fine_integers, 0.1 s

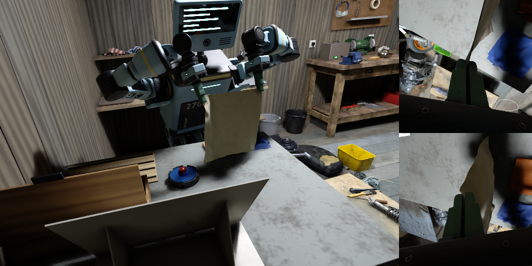R 498 -184 303, 34 14 -93, -93 -5 -35, 2. L 503 81 300, 34 -5 -94, -94 3 -34, 2. Base. Camera 1261 -553 558, -83 38 -42, 44 89 -7
49820,-18366,30322,-20447,18929,-2233,186,50310,8104,30041,-20101,20946,-4027,184,0,0,0

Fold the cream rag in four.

50191,-17946,28418,-20324,18969,-2336,0,50703,8322,28142,-20135,20953,-4008,3,1,2,1
